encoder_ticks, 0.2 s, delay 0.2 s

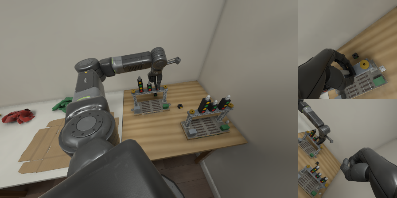R joints 134 20 -80 70 126 -74 -15, 448 35 573, 17 14 -97, 23 95 18, 0, tips 35 65 102, 20 42 64, 6 40 64, -10 38 59, -22 38 54. L joints 86 79 -78 111 65 -95 92, 420 454 174, -10 -18 -98, -44 -87 21, 21, tips 15 -29 124, 24 -64 126, 6 -65 125, -10 -43 56, -22 -41 51. Torso joints 257. Base. Head 52 43. Camera 78 68 588, 40 58 -71, 79 -61 -6
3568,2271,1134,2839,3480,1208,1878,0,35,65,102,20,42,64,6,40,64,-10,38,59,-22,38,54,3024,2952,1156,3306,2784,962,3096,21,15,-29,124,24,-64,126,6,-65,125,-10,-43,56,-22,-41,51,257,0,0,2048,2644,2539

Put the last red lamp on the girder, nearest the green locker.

3568,2270,1134,2839,3480,1208,1878,0,35,65,101,20,42,64,6,40,64,-10,37,59,-22,38,54,3024,2952,1157,3305,2784,963,3094,25,15,-26,125,24,-66,126,7,-67,125,-10,-44,56,-21,-40,52,257,0,0,2048,2643,2539
